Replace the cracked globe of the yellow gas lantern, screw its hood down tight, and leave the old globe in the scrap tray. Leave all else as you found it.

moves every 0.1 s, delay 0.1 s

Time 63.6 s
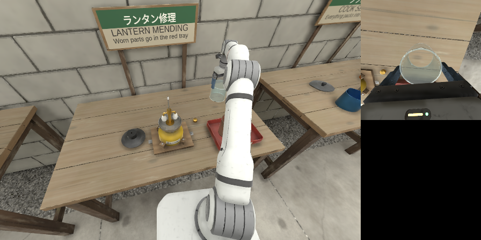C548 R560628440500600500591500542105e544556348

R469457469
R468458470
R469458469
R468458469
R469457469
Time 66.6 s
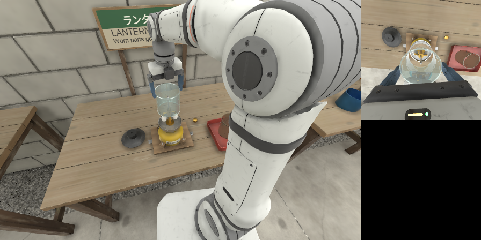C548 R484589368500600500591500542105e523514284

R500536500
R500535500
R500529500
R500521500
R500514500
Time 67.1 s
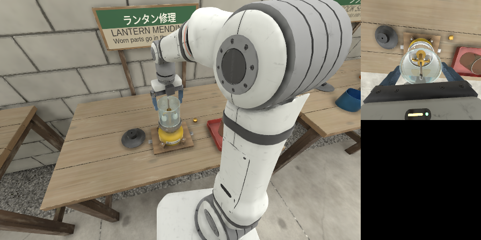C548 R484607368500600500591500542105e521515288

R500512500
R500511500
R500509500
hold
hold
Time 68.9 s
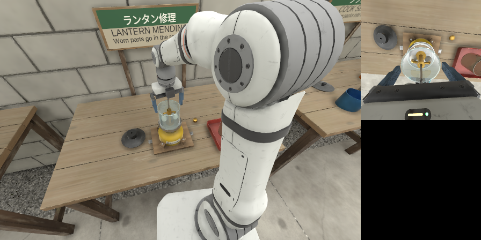C548 R484605368500600500591500542110e521515287

R487447499
R473453498
R456470499
R445487499
R439498498
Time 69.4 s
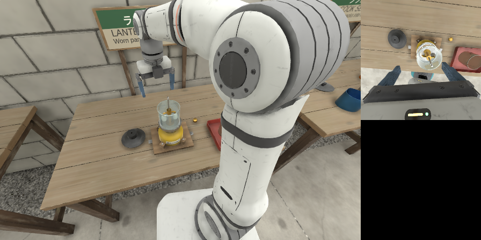C548 R468586367500600500591500542110e517516288

R438501498
R439505498
R440511498500500501466
R447524499
R456536499
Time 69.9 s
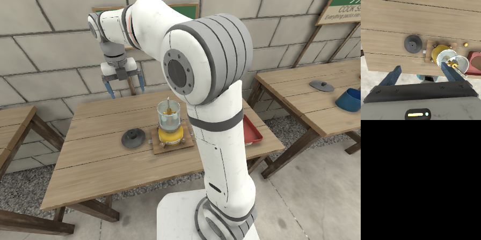C548 R439590366500600500591500542098e502522298

R470549500
R482556500
R493560500
R498561500
R500561500
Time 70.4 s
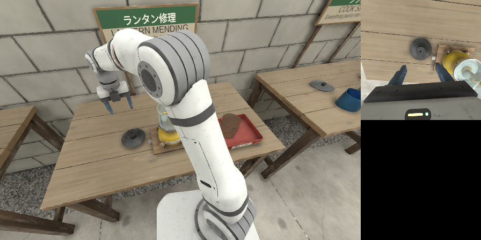C548 R430615366500600500591500542076e494526303

R500560500
R500558500
R500555500
R500543500
R500528500
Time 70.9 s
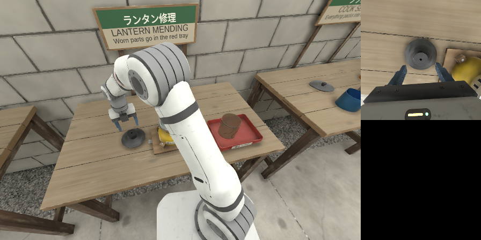C548 R430644366500600500591500542076e487533310

R500513500
hold
R500500500
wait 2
R500510500
R499520501
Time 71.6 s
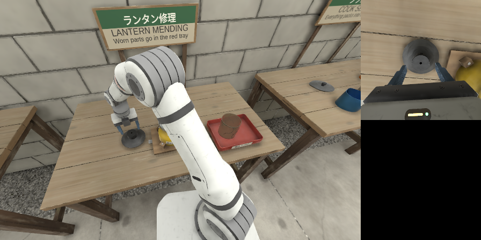C548 R430649366500600500591500542076e484536313

R499524500
R499518500
R500510499
hold
hold
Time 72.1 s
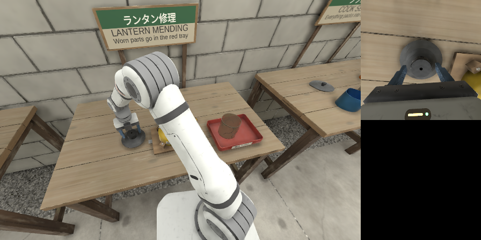C548 R430658366500600500591500542076e481540315

R501499500500500500460
R501500500500500500460
R500500500500500500460
R500500500500500500460
R500500500500500500460
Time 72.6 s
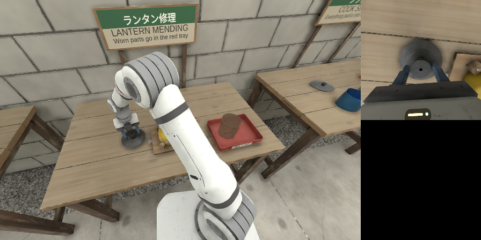C548 R430658366500600500591500542057e481540315

R500500500500500500490
R500500500500500500490
R500500500500500500490
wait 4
R500490500
R500478500
R500460500
R501449499
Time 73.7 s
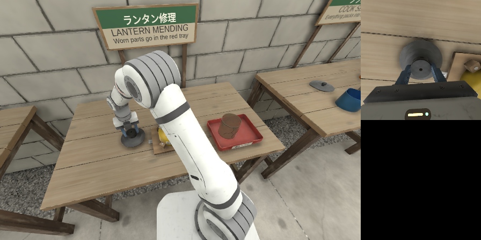C548 R430653366500600500591500542053e484536313

R500441500
R501440499
R500440500
R500440500
R500440500
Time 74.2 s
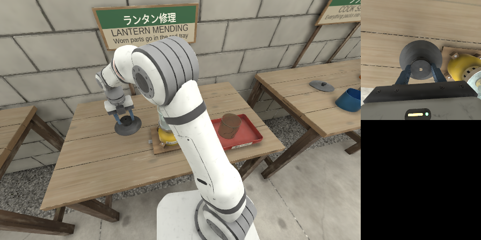C548 R430627366500600500591500542053e491529306

R501441499
R501441499
R503441500
R510443500
R520446500
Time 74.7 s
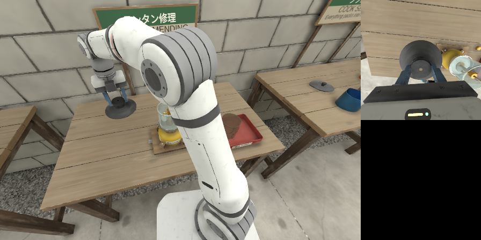C548 R430594366500600500591500542053e497524300

R534456500
R545467502
R554481502
R557490502
R559497501500500499500
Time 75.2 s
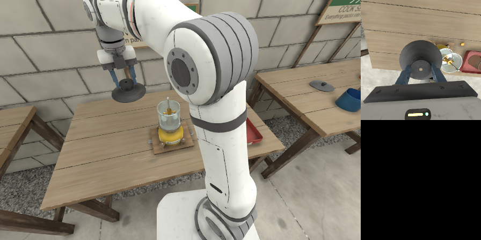C548 R450577367499600500591501542053e511518292

R559500501
R559504501
R555509502
R541523502
R525535501
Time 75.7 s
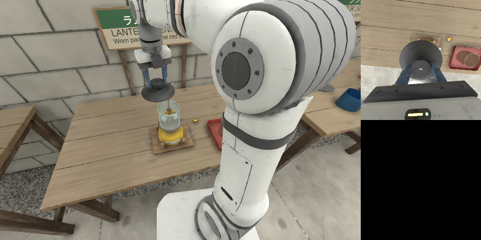C548 R479579368499600500591500542053e522514284

R511534501
R504523500
R500511500
hold
hold
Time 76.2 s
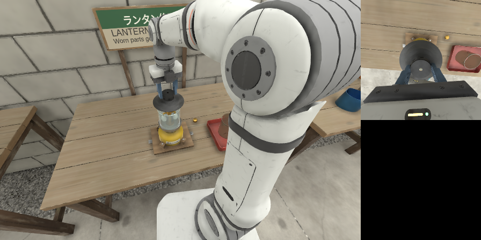C548 R484591368500600500591500542053e522514284

hold
R500504500
R500510500
R501513500
R500512500
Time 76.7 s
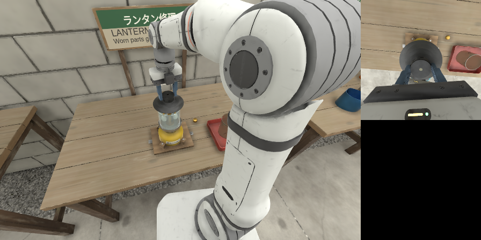C548 R484594368500600500591500542053e522514284

R500512500
R500512500
R500510500
R500508500
R500505500
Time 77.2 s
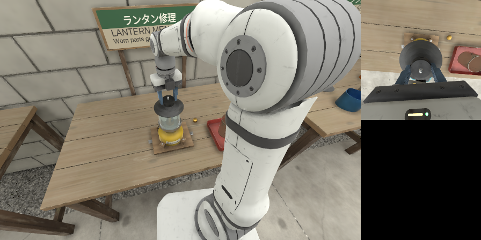C548 R484599368500600500591500542053e522515286

hold
hold
R500500500
hold
hold
hold
R500500500500500500519
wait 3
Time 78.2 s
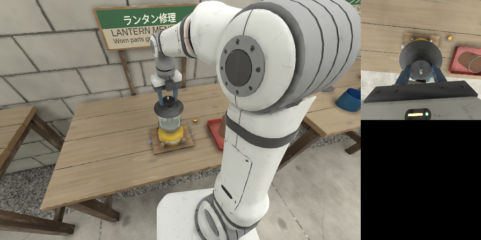C548 R484600368500600500591500542062e521515286

hold
hold
R500496500500499500500
R500488500500495500500
R503478502500491500500
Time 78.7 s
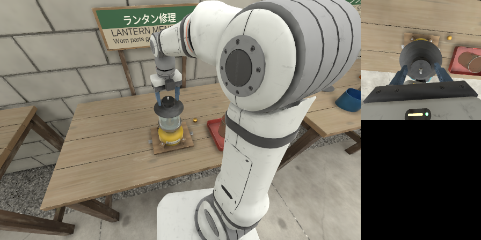C548 R484599368500600500590500543072e522515286

R510469507500486500500
R520468516500482500500
R531479526500480500500
R539493533500479500500
R542501536500479499500
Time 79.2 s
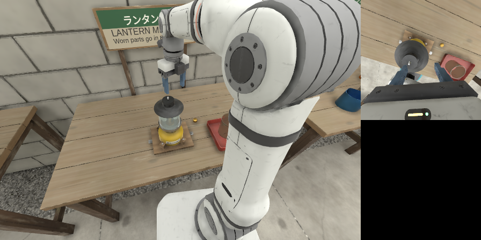C548 R493587375500600500575500566072e523515287

R542503536500479499500
R541508535500480499500
R540517533500480500476
R535528529500479500500
R528538523500479500500
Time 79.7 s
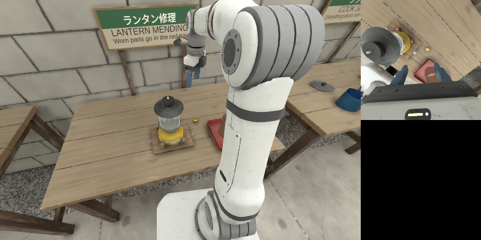C548 R515594394499600499543501590060e526519302

R518547516501479499500
R510552510501480499500
R504554504501480500500
R502555502500480500500
R500555500500479500500
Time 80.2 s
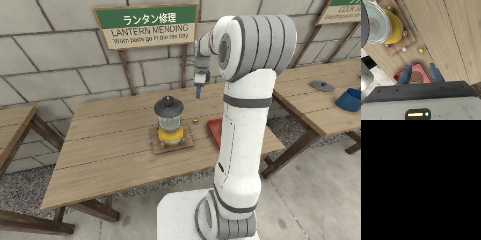C548 R521617399500600500513500599048e527523311

R500555500500479500500
R500556500500479500500
R500555500501482500500
R499554500501487500500
R499546500500492500500
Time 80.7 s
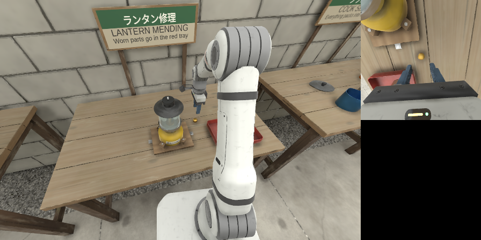C548 R521647399500600500477500597048e526531325

R500534501
R500519501
R500508500
hold
hold
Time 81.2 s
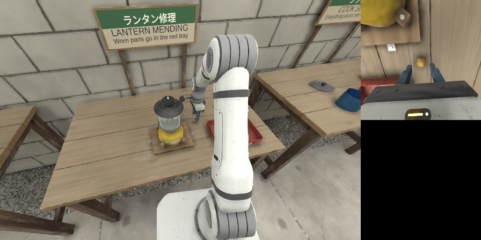C548 R521657399500600500474500597048e526535330

hold
R501505500
R501511500
R500518500
R500520500
R500518499
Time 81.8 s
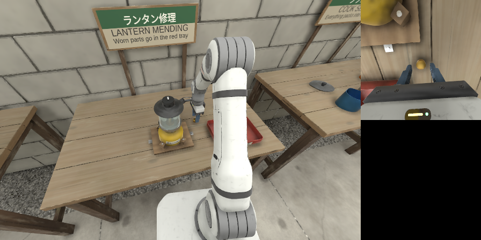C548 R521663399500600500474500597048e525538334

R500511500
R500505500
hold
hold
R500499500500500500460
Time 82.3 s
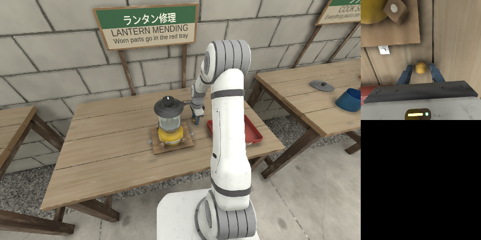C548 R521667399500600500474500597048e525539335

R500499500500500500460
R500500500500500500460
R500500499500500500460
R500500499500500500466
hold
hold
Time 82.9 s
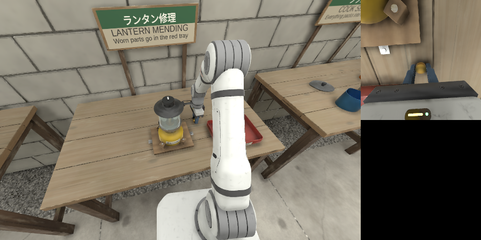C548 R521667398500600500474500597027e525539335

hold
R500490500500497500500
R500479500500493500500
R500463500501487500500
R500452500500483500500
R500444499500480500500
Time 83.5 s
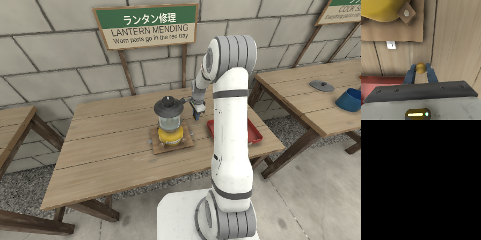C548 R521654399500600500459500591027e526533328

R500443499500480500500
R500444499500480500500
R500444500499480500500
R500444500499480500500
R500444500500480500500
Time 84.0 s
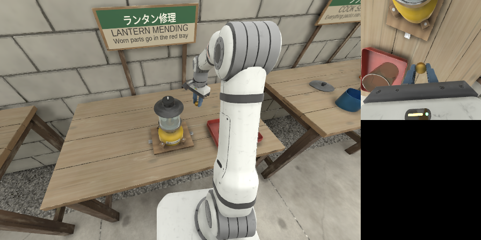C548 R521625399500600500430500571027e527525315

R500444499500480500500
R499444498500480500500
R494445494500480500500
R488448489500480500500
R479454482500480500500
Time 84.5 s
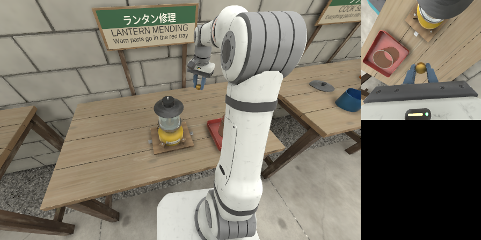C548 R518598397500600500409500542027e527520305

R472462476499480500500
R464474470499480500500
R460484467500480500500
R458493465500480500500
R458498464500480500500
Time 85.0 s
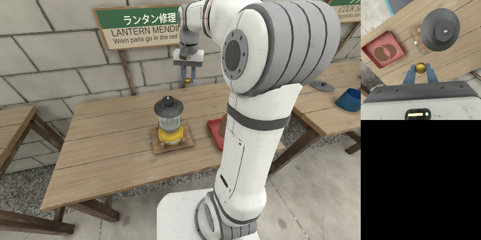C548 R501585382501600501400501509027e524516292

R458501464499480501500
R460502466499481501500
R471509476499485501500
R483516486500490500500
R493518495500495500500
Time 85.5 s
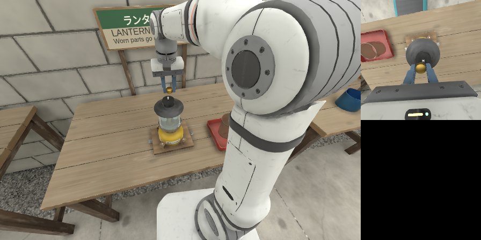C548 R484589368500600500402500480027e523514284

R498514498
R500511500
R500510500
R500506500
hold
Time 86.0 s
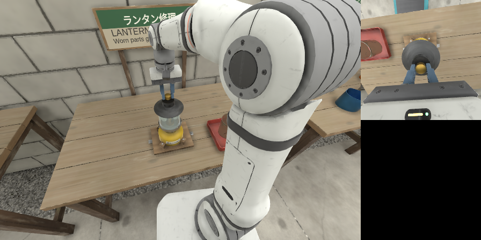C548 R484594368500600500402500478027e522514285

hold
R500501499500523500500
R500501500500546500500
R500501500500560501500
R500501500500561501500
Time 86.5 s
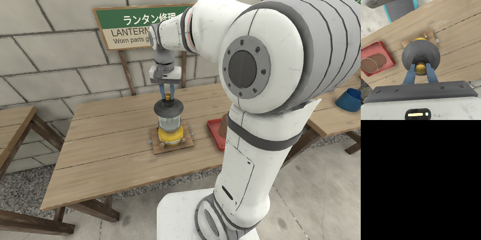C548 R484594368500600500402500517027e522514285

R500501499500561500500
R500501499500561500500
R500501499500561500500
R500501500500561500500
R500501500500561500500
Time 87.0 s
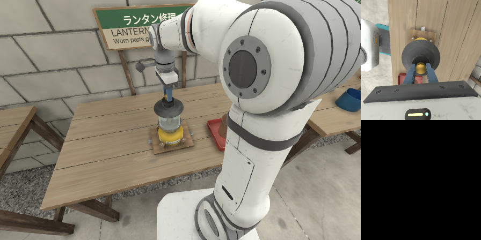C548 R484594368500600500475500597027e522514285

R500501500500561500500
R500501500500561500500
R500501500500562500500
R500501500500562500500
R500501500501561500500
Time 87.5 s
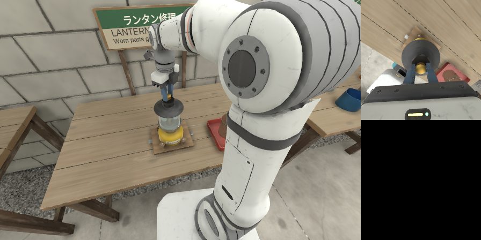C548 R484594368500600500572500570027e522514285

R500501500501561500500
R500501500500561500500
R500501500500561500500
R500501500500561500500
R500501500500561500500
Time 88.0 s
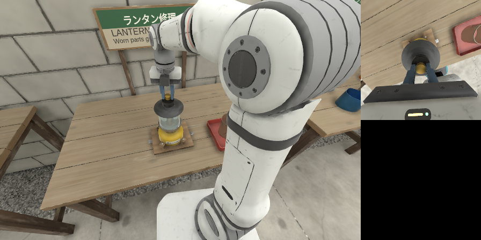C548 R484594368500600500599500483027e522514285

R500501500500561500500
R500501500500561500500
R500501500500561500500
R500501500500561500500
R500501500500561500500
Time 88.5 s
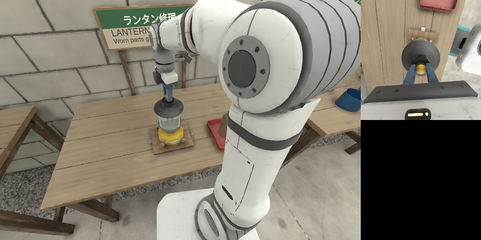C548 R484594368500600500525500403027e522514285

R500501500500561500500
R500501500500561500500
R500501499500561500500
R500501499500558500500
R500501499500538500500
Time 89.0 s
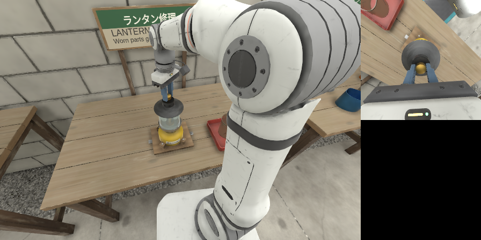C548 R484594368500600500437500422027e522514285

R500501499500517500500
hold
hold
R500500500
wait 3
R500500500500499500511
R500500499500494500500
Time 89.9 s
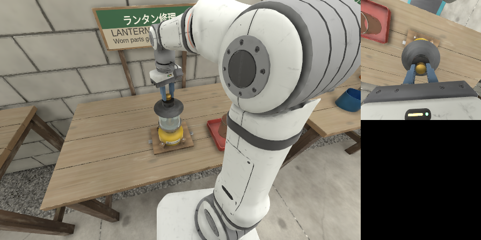C548 R484594368500600500420500440027e522514285

R500500499500475500500
R500500500500455500500
R500499500500443500500
R500500500500441500500
R500500500500441500500
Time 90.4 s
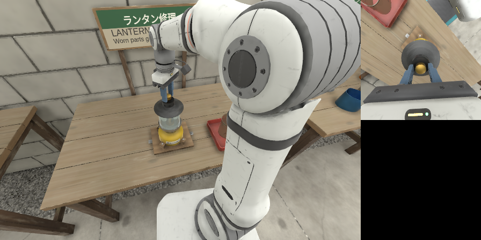C548 R484594368500600500461500408038e522514285

R501500500500441500500
R500499500500440500500
R500499500500440500500
R500500500500441500500
R500500500500441500500
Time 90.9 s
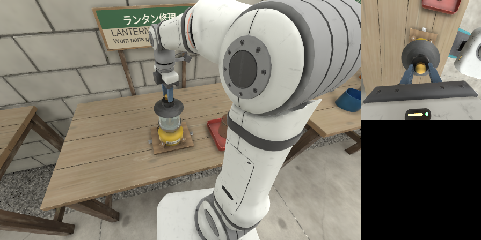C548 R484594368500600500559500419038e522514285

R500500500500441500500
R500500500500440500500
R500500500500440500500
R500500500500441500500
R500500500500441499500
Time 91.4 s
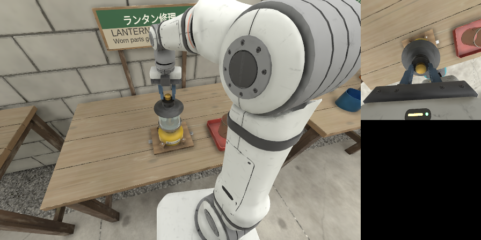C548 R484594368500600500598500519038e522514285

R500500500500441499500
R500500500500440500500
R500499499500440500500
R501499499500441500500
R500500500500441500500
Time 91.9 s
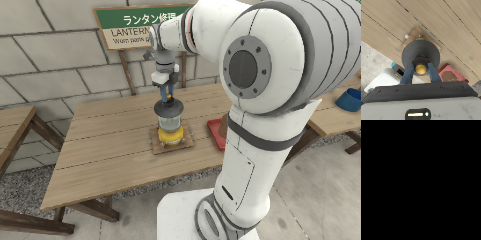C548 R484594368500600500543500590038e522514285

R500500500500441500500
R500500500500440499500
R500500500500440499500
R500500500500441500500
R500500500500441500500
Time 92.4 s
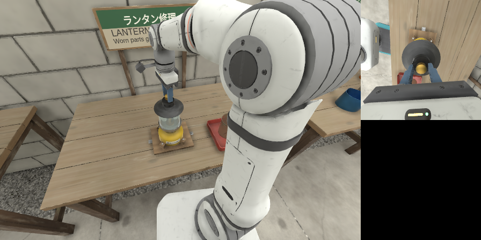C548 R484594368500600500437500577038e522514285

R500499500500441500500
R500500500500440500500
R500500500500444500462
R501500500500460500500
R500499500500479500500
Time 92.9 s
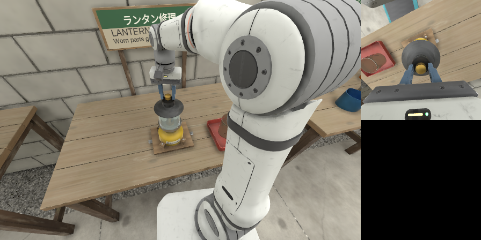C548 R484594368500600500400500498038e522514285

R500500500500492500500
hold
hold
hold
hold
R500500500500524500500
